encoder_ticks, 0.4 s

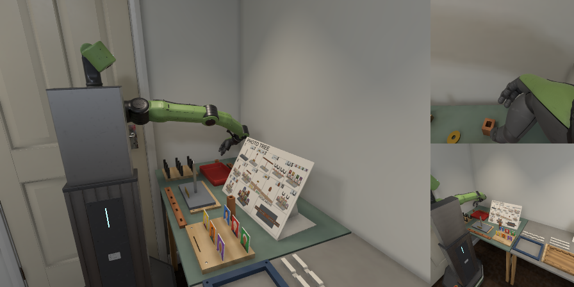R joints -46 84 41 67 116, 291 -646 83, 12 55 -83, 97 -22 0, 48, tips 15 15 124, 24 78 125, 7 78 125, -10 40 66. Torso joints 652. Base. Camera -1069 -187 558, 92 -28 -28, -30 -95 -3
1525,3007,2512,2808,3370,48,15,15,124,24,78,125,7,78,125,-10,40,66,652,0,0,2048

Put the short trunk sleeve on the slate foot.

1505,3010,2559,2759,3324,48,15,16,124,24,79,126,7,78,125,-10,40,65,650,0,0,2048
